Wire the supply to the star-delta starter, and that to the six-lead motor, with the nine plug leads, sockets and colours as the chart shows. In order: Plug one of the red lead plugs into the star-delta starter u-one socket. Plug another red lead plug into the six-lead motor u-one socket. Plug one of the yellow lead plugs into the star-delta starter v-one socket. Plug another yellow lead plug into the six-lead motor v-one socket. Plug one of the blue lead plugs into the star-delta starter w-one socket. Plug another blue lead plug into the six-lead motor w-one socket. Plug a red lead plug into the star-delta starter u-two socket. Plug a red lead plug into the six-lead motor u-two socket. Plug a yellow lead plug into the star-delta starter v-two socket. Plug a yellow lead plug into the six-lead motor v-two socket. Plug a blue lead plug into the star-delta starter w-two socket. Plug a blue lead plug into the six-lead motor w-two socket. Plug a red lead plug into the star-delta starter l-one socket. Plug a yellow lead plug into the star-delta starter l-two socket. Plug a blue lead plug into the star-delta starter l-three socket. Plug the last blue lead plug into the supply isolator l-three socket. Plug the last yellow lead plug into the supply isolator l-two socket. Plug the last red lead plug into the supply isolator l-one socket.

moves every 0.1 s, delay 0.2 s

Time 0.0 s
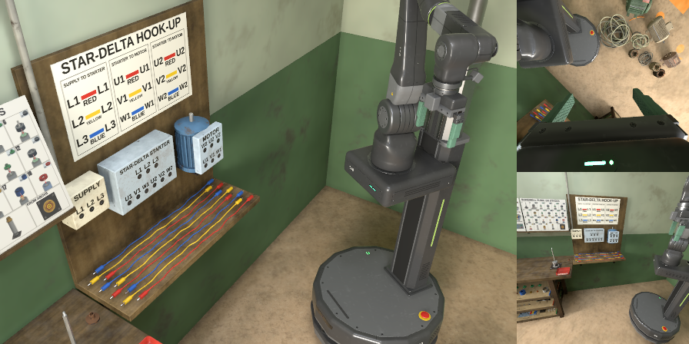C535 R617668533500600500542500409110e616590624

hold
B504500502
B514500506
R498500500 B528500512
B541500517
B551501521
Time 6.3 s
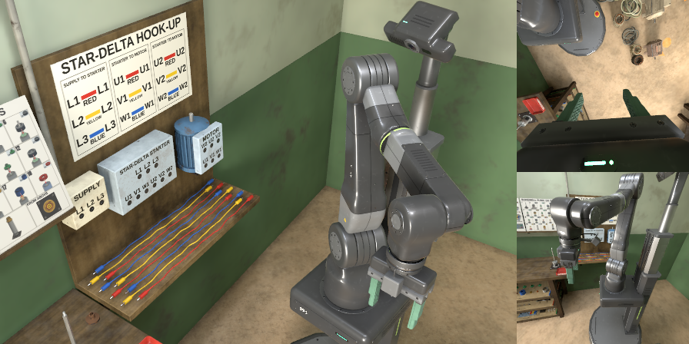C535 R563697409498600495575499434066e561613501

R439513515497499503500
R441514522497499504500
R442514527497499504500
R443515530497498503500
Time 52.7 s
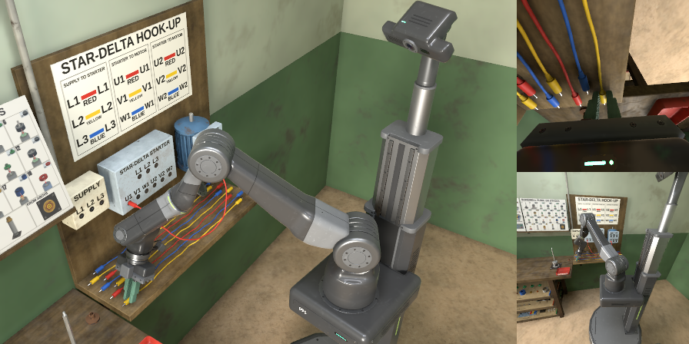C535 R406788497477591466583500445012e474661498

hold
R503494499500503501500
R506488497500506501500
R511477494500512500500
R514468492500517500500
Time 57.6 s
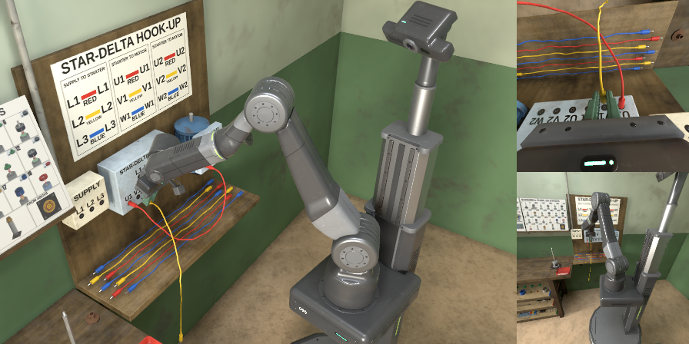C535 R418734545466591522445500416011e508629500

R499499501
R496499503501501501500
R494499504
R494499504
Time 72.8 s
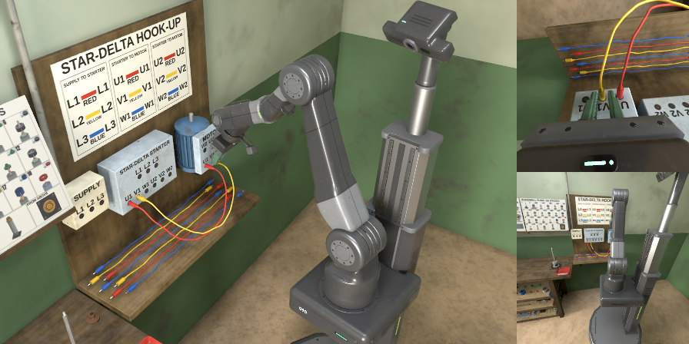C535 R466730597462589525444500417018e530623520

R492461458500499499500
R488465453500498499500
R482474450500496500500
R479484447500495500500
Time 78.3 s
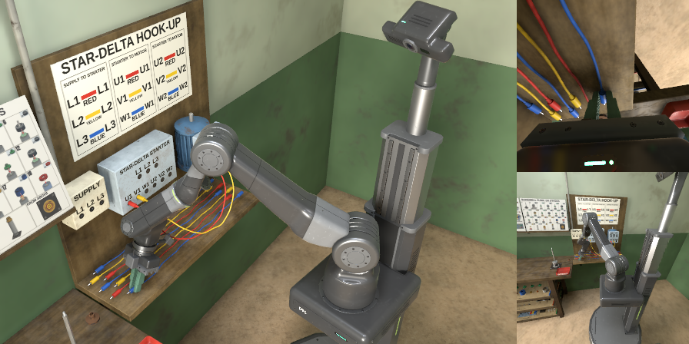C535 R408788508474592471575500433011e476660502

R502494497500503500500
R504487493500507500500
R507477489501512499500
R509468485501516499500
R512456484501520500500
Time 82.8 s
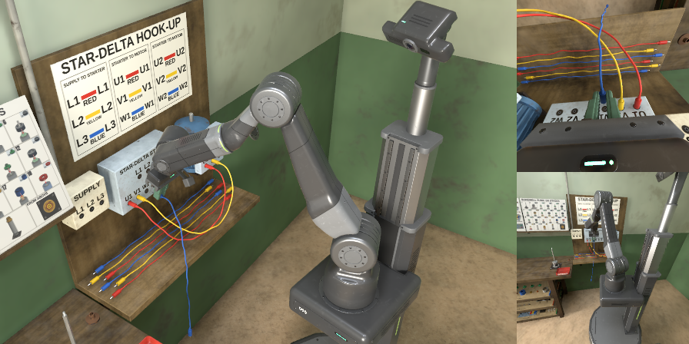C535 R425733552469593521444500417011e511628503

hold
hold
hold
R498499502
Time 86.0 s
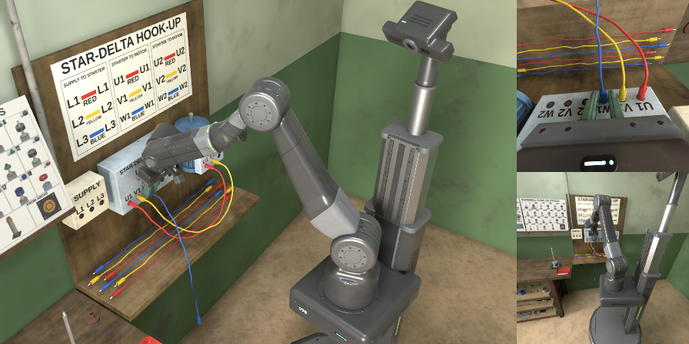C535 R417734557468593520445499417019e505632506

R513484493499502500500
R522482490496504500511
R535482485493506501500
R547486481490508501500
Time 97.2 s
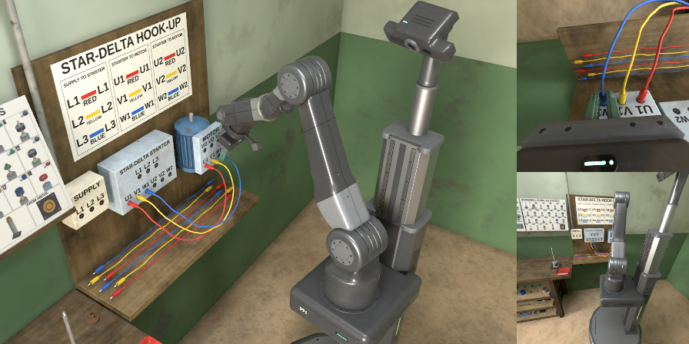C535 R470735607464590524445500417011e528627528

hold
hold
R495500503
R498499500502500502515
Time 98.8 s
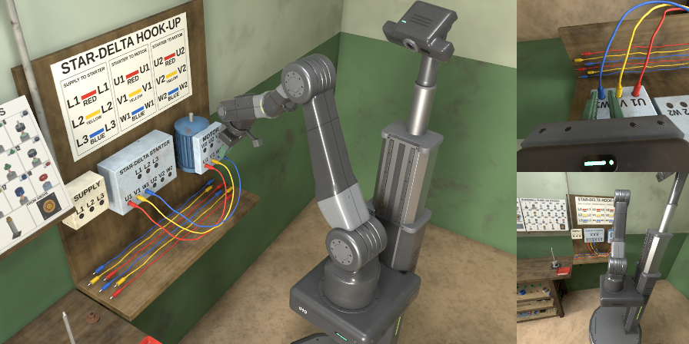C535 R471729604463590524445500417018e531624524

R491460455500499500500
R485465450500498500500
R481475447500497499500
R477486446499495499500
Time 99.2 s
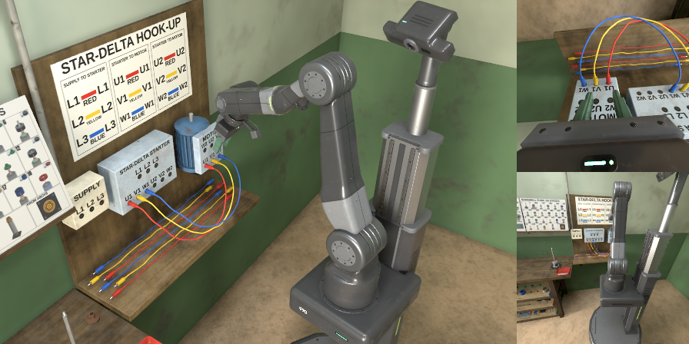C535 R469711587463590524445500416035e540617509

R473497444499492500500
R470503442500491500500
R469507440499491499500
R469507441499490499500
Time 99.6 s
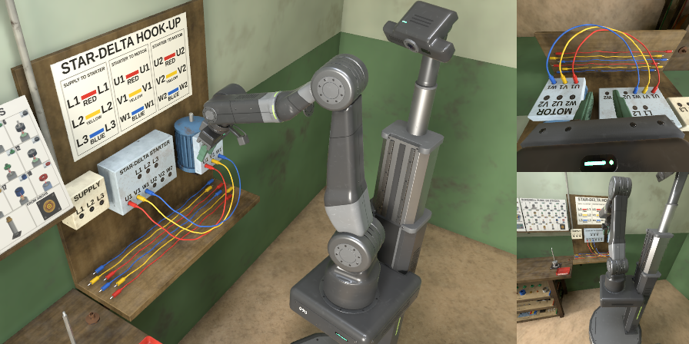C535 R458707564462590521453501412035e545614498

R469508441499490500500
R469508441499490500500
R468507441499490500500
R468507441499490500500
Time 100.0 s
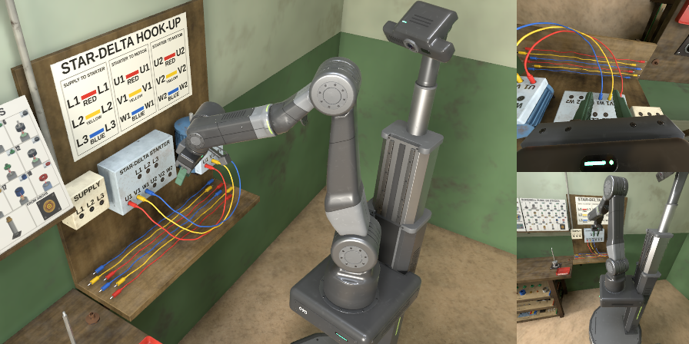C535 R445710538461591515466501406035e542615494

R469510443499490500500
R469515447499489500500
R469524456499487500500
R470534466499485500500
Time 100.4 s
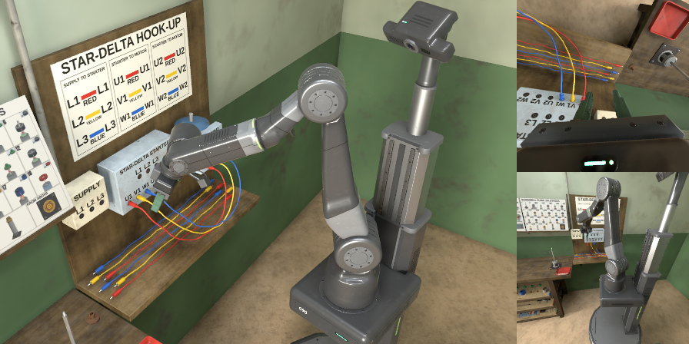C535 R431714513460591509480501402035e535616489

R470545476499483500500
R470553484500481500500
R471557489500480500500
R472558492499479501500
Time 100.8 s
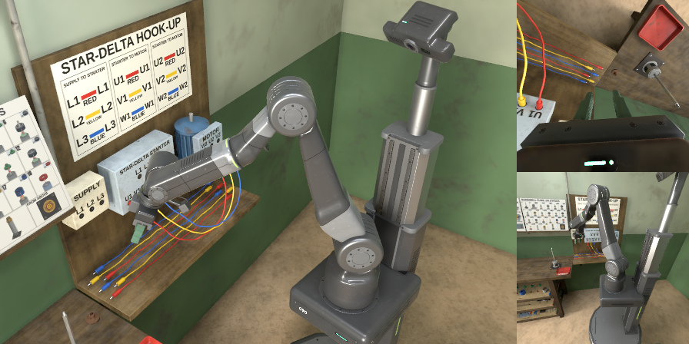C535 R417730499460592499503500400035e518622486

R475557497499477501500
R478554503500476500500
R482552509500474500500
R485549513500473500500
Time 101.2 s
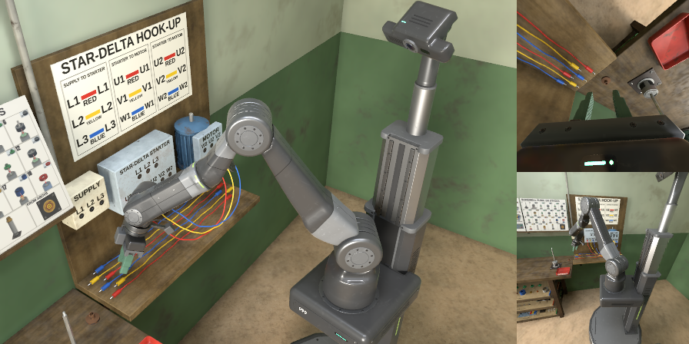C535 R406755496463592486536500407035e496636487

R488543514500475500500
R490536512500479500500
R493525509500484500500
R496515505500490500500
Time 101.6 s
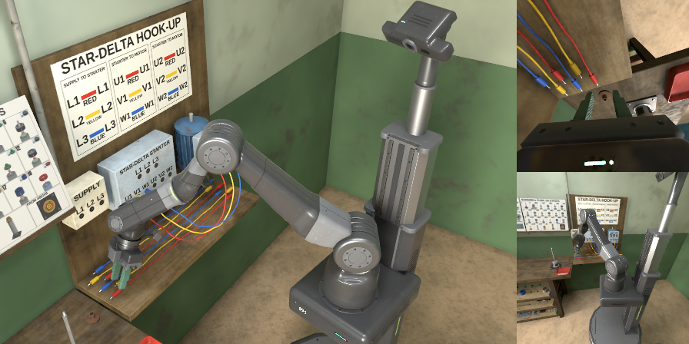C535 R399776501472592473568500427035e480653495

R499506503
R501501501500499501500
hold
hold
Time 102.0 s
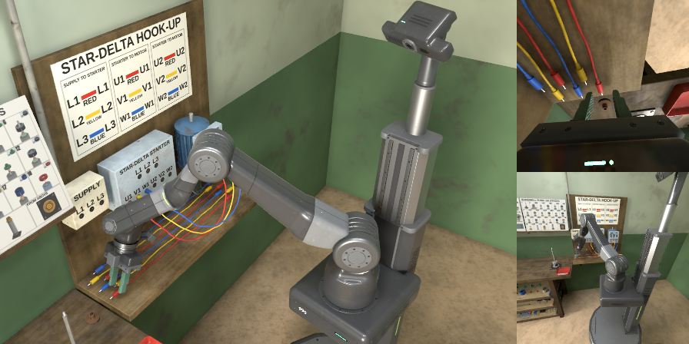C535 R397782503476592470577499436035e474662498

hold
hold
hold
R502498500
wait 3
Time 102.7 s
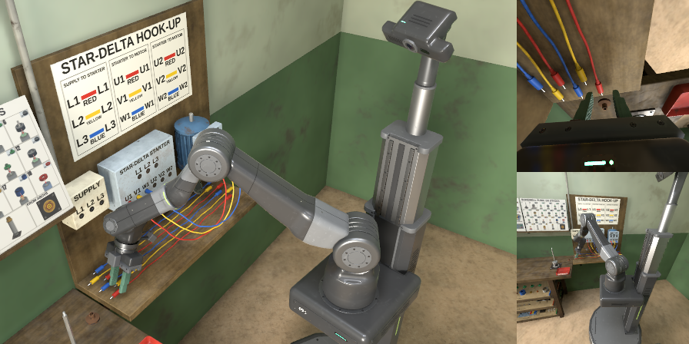C535 R397782503475592470577500436035e474661499

R501505500500502500500
R501511500500503500500
R501514499500502500500
R501511499
R501507500
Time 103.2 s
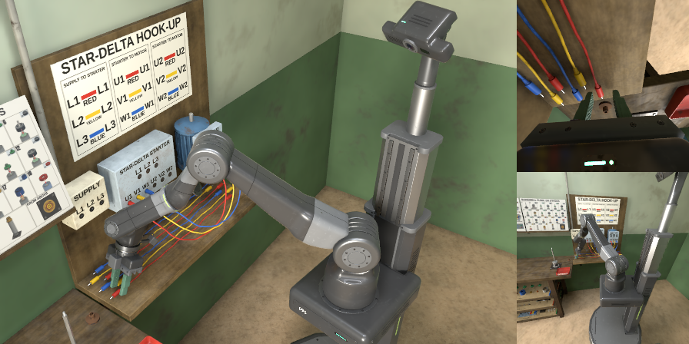C535 R397785503475592471575500434035e473663499

R501504500
hold
hold
R501499500500500500464
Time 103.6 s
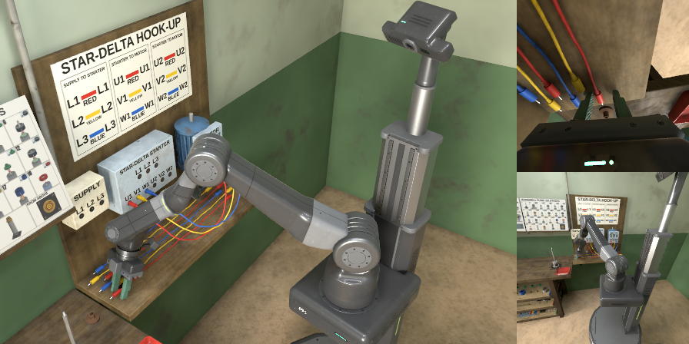C535 R397789503474592471575500434035e472665499

hold
hold
hold
hold
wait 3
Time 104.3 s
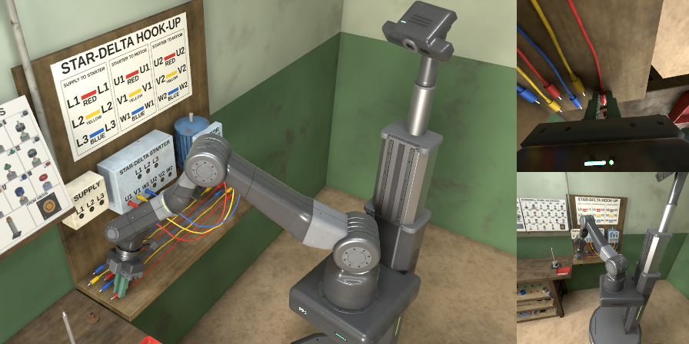C535 R397789503475592471575500434011e472665499

R504494499500503500500
R507487497500507500500
R510476494501512500500
R513467493501516500500
R515455494501520500500
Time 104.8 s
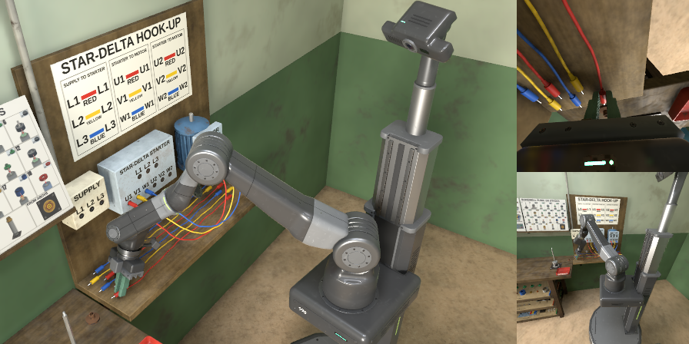C535 R398786502473592472571500430011e473662498

R516445496500521500500
R515436499500520501500
R513431503500519501500
R512428505499517502500
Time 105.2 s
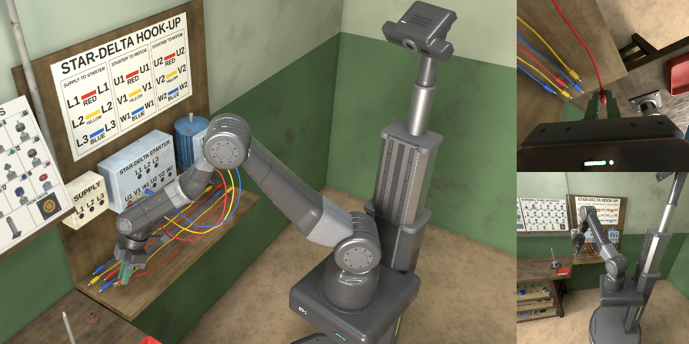C535 R404768500466592481549500413011e486646492

R512428507499517502500
R511428507499517502500
R512428506500517502500
R514429503500517502500
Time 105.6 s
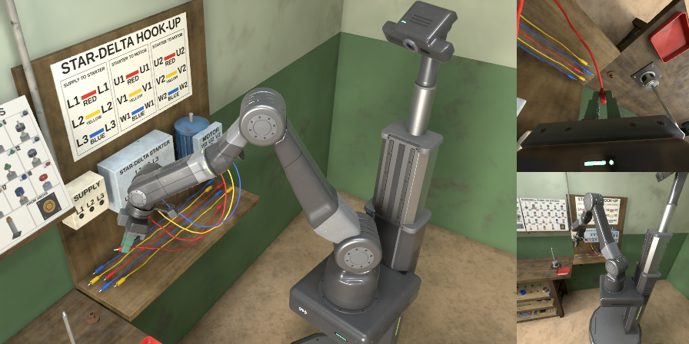C535 R409737502460591491524500403011e506629489

R517431500500519502500
R522434495500521503500
R527436491500521503500
R530439493501520503500
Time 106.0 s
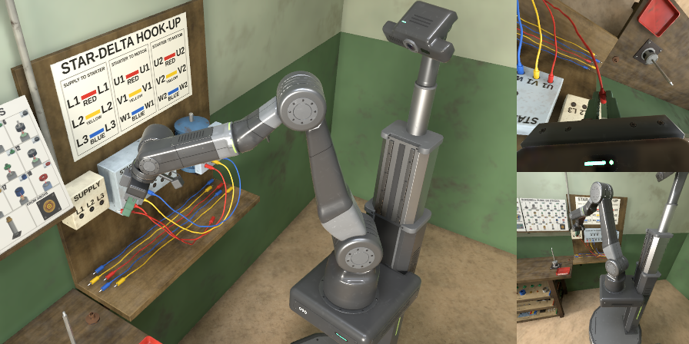C535 R415706504456590502497500400011e526619487

R531443500501519502500
R531447512500516502500
R531450525500512501500
R531454537500509500500
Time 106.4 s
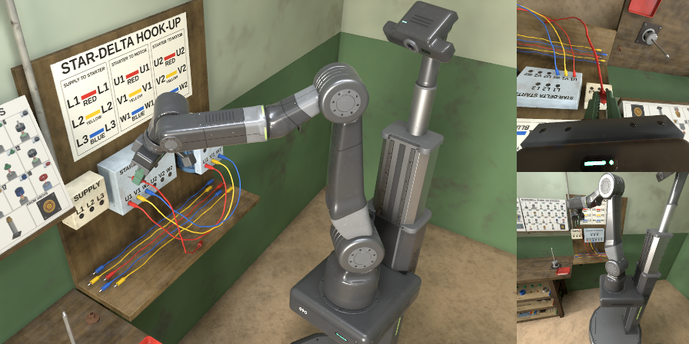C535 R428679501454588516467500406011e545614485

R529457543501507500500
R527464544501506500500
R525474540500505499500
R520496531499504498500
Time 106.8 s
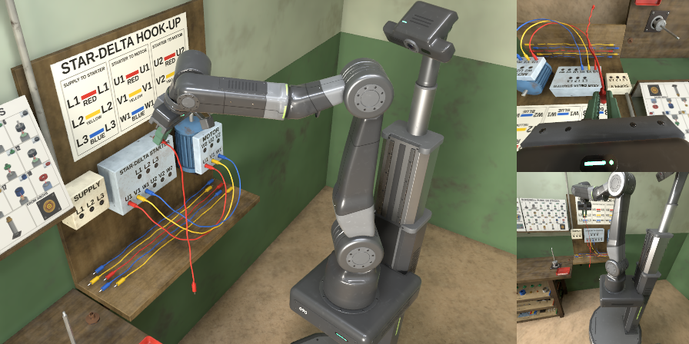C535 R441658516456587523453500412011e557612487

R514518522499503498500
R508541513499502497500
R505557506498502496500
R502566503498502496500
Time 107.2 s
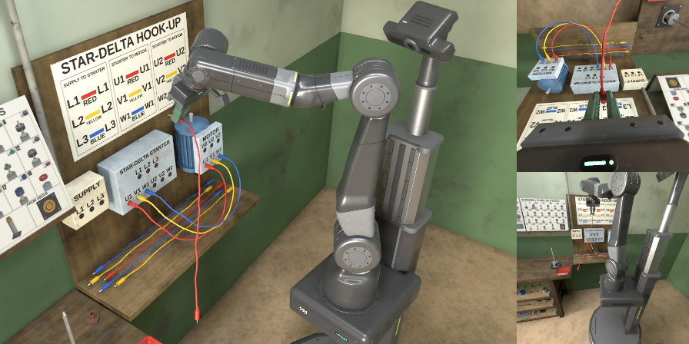C535 R450656530459588525448499415011e561612488

R501566503498501496500
R498563507498501497500
R494558512498501498500
R489553518499501498500
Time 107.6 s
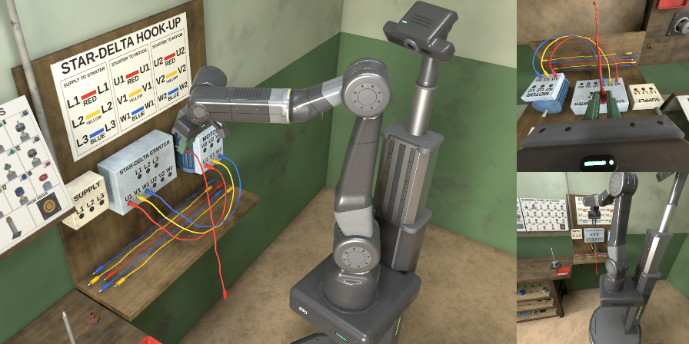C535 R451683533465591523446500416011e556612489

R484548523499500499500
R480544527
R479542529500500500500
R479540528
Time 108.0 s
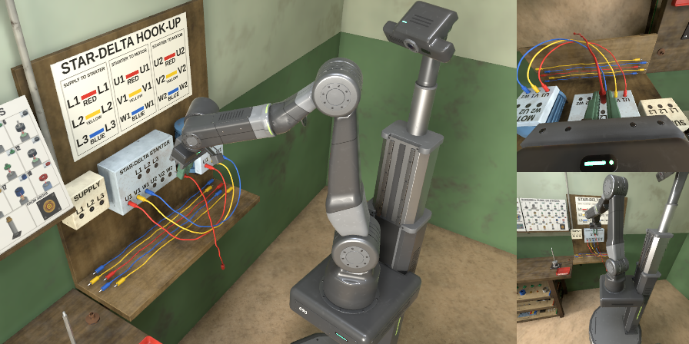C535 R446707540468592521445500417011e541615493

R479536526500500500500
R481529523
R482523519
R485515514
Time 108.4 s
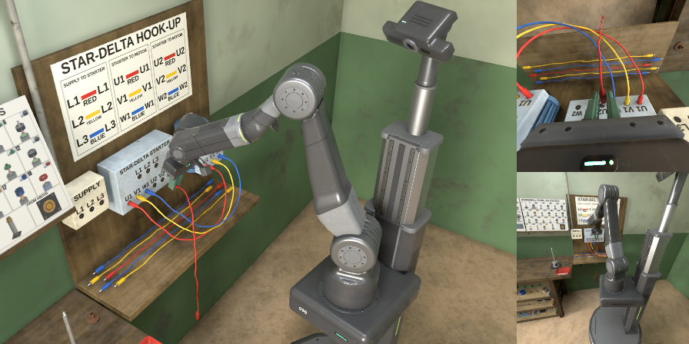C535 R436725553469593520445500417011e522622501

R488508509
R492503506
R496502503
R498501501
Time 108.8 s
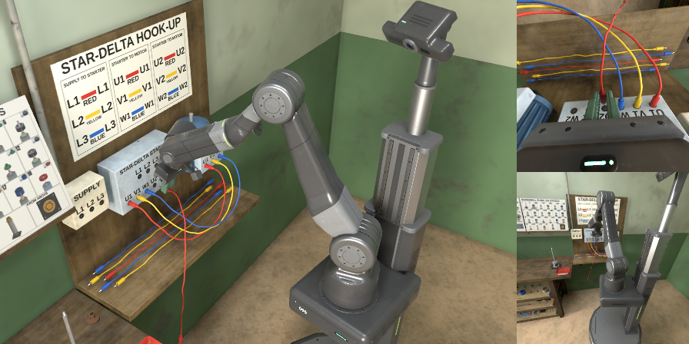C535 R429733560469593520445500417011e513627506

hold
hold
hold
R499499501
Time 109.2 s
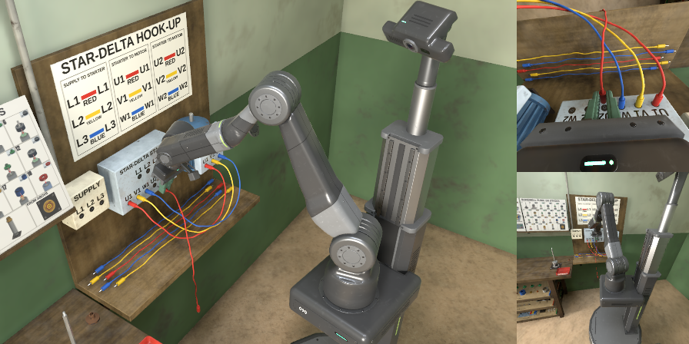C535 R427734561468593521445500417011e511628507

R496498502501500500500
R494499504
R494499504
R494499504
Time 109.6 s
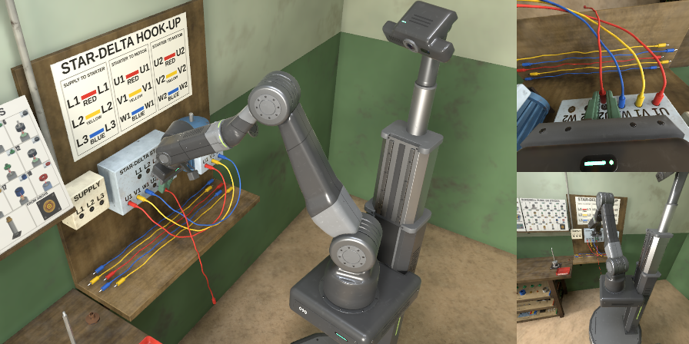C535 R427734561469593521445500417011e510629507

R494499504
R492499505
R492499506
R491499506
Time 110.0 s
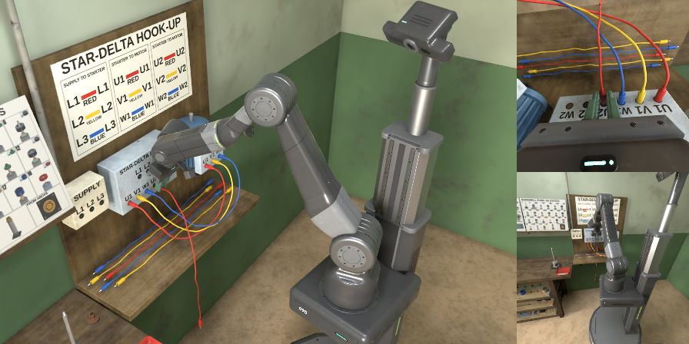C535 R424734563469593521445500417011e508630509

R492499505
hold
R493499505
hold
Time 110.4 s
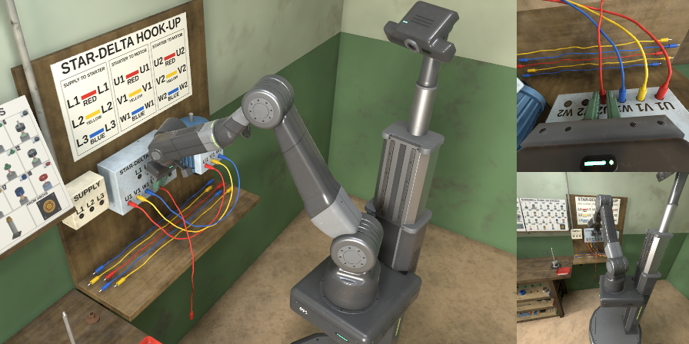C535 R422734564470593520445500417011e506632509

hold
hold
hold
R496499502
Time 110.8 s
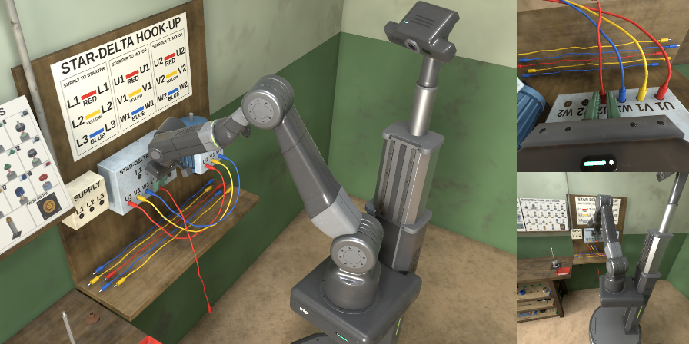C535 R422734564470593520445500417011e506632510

R499499500502500503514
R500499500501500502507
hold
hold
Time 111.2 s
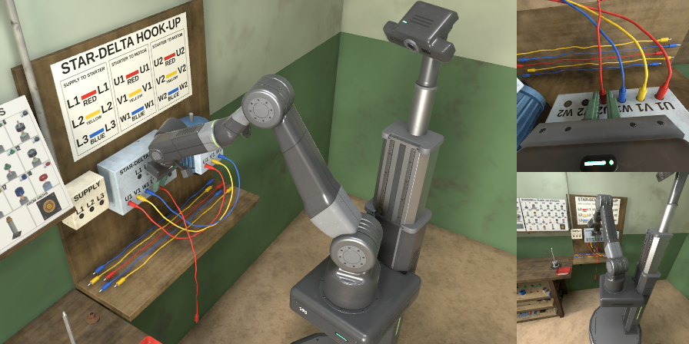C535 R422734564469593521445500417011e507631509

hold
hold
R501498498
R503494498
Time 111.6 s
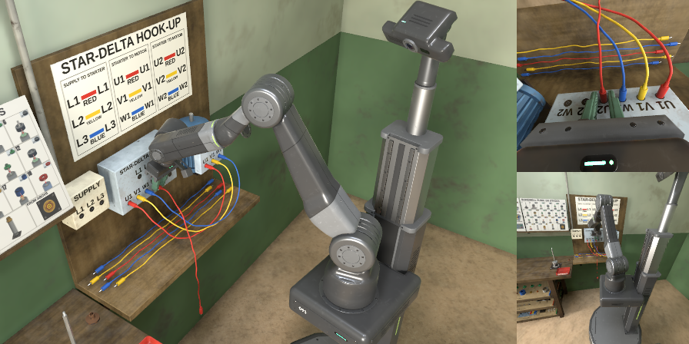C535 R422734564469593521445500417018e507631509

R506489497
R513484493499502500500
R522481489497504501511
R536482484493506501500
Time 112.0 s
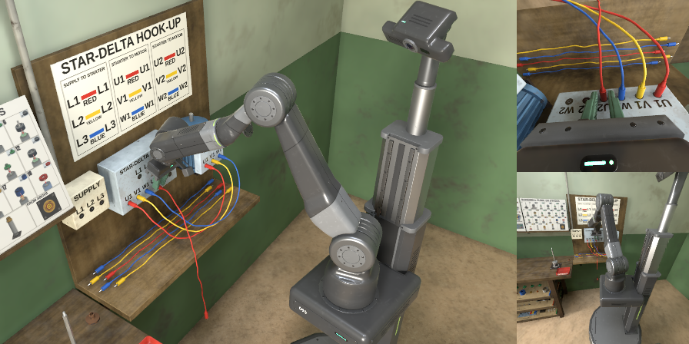C535 R423732564468593521445500417018e509630508

R547487481490508500500
R554494479487511500500
R557501478485514501500
R556509480483515501500
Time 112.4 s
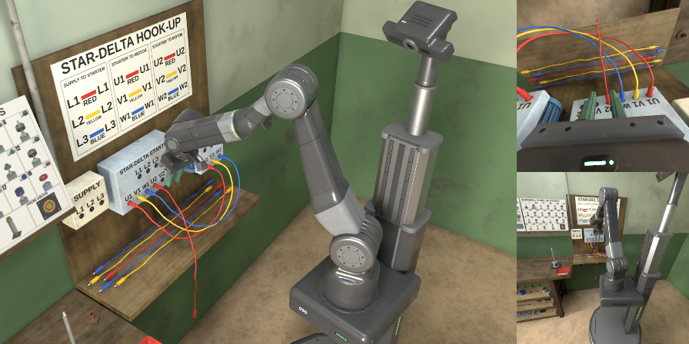C535 R438725557469594515438492422029e522622504

R551517483482516501540
R545527486480518500540
R540533489479519500539
R538535491478519501500
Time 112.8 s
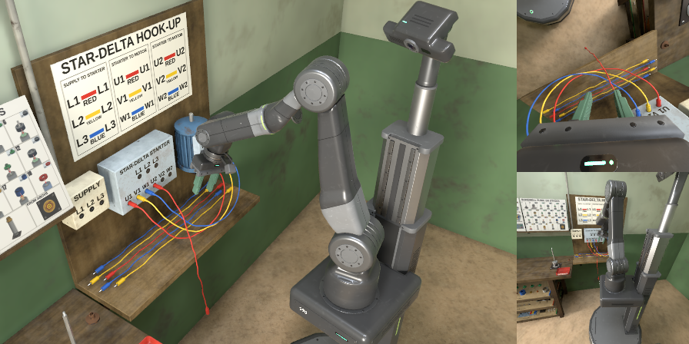C535 R461728549468595499423474442050e537617502

R538536491479519501500
R537537491479519501500
R535538491479519501500
R529541493479519501500
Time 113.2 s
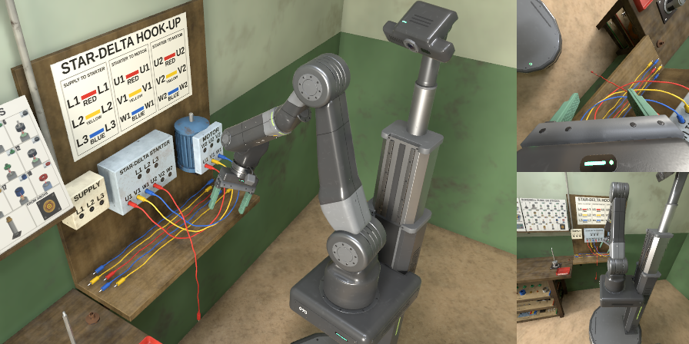C535 R478744545464591478411459478089e536618510

R521545495479518501500
R509552499480518501500
R499558501480518501500
R493562503481517501500
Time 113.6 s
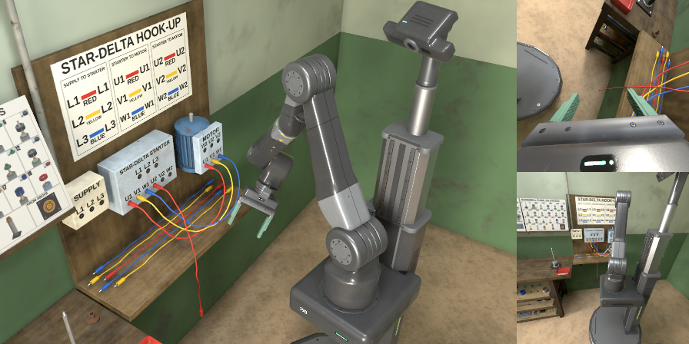C535 R490762542453580463412457518089e530628531

R490564504481517502500
R488565504481518502500
R487565505481518501500
R485563504483516501500
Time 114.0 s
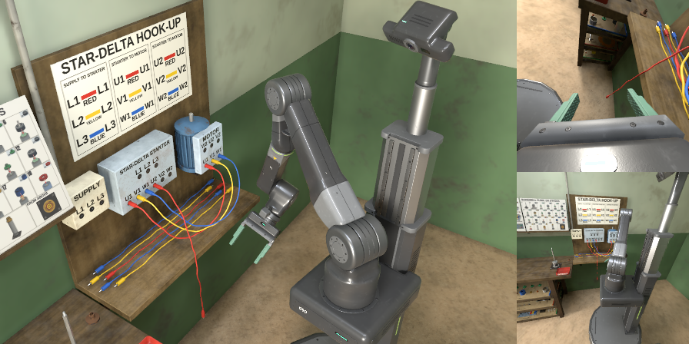C535 R488789544441566454422466552089e520656562

R482562503485515501500
R477561502487513501500
R472559501489510501500
R467558500491508500500
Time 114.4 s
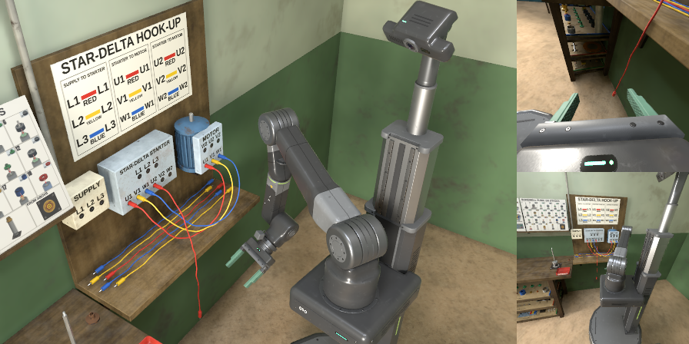C535 R481817546428553455439482577089e516692580

R466556500493508500500
R469549500494507500500
R473541500495505501500
R480529500497504501500
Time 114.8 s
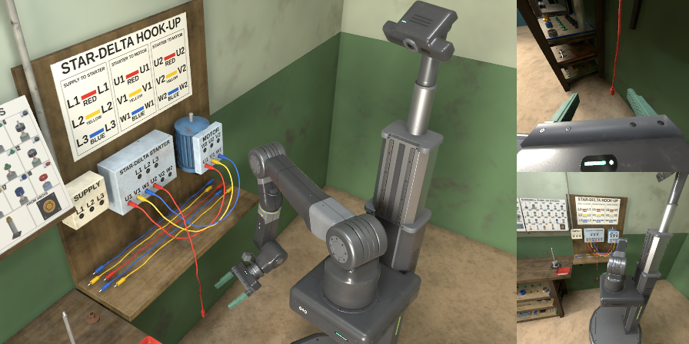C535 R468843546422546458450495586089e508722580

R487518500498502500500
R493508501
hold
hold
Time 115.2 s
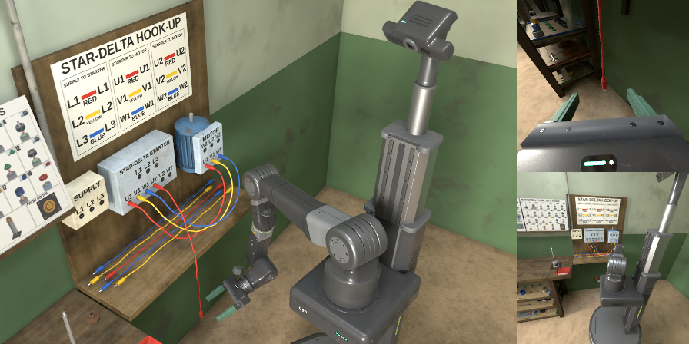C535 R459857546419542459455500589089e504738575

hold
R500499499
hold
R499499499
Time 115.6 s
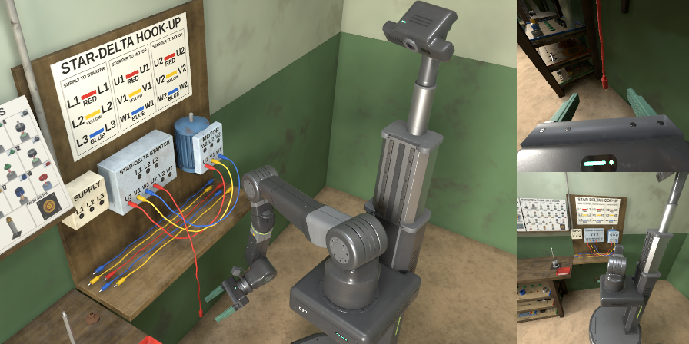C535 R459858546419542459455500589089e504739575

hold
R499500499
R500500499
hold
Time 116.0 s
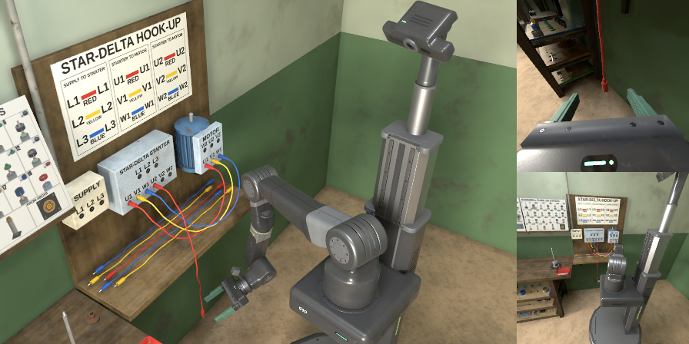C535 R458858546419542459455500589089e503738575

hold
hold
hold
hold
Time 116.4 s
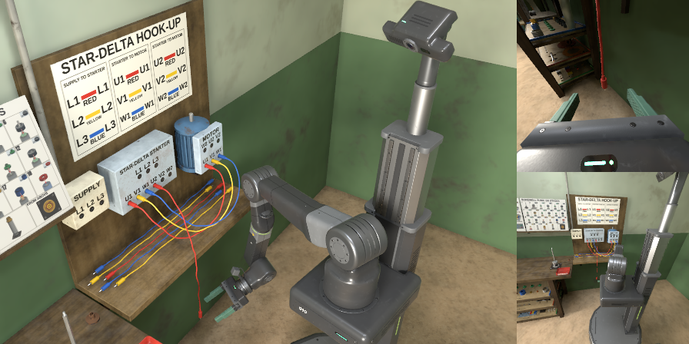C535 R458858546419542459455500589089e503738575

hold
hold
hold
hold
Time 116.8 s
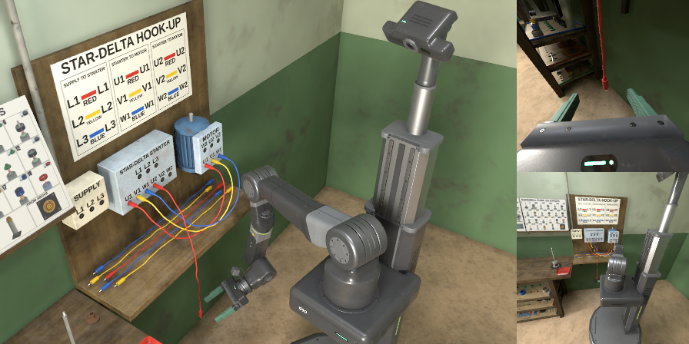C535 R458858546419542459455500589089e503738575

hold
hold
hold
hold
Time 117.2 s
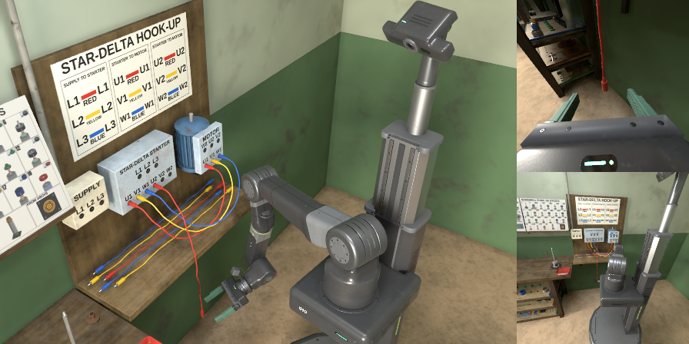C535 R458858546419542459455500589089e503738575

hold
hold
hold
R488501496500501500460
